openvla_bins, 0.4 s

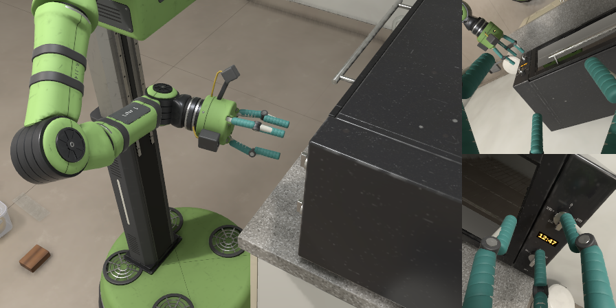R 86 -31 1022, 95 27 -14, -9 -18 -98, 57. L 98 -383 895, 3 71 70, 54 -60 59, 102. Camera 1820, -3 -71 -70

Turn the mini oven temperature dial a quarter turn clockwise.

120 139 124 119 165 145 130 128 128 128 128 128 128 255
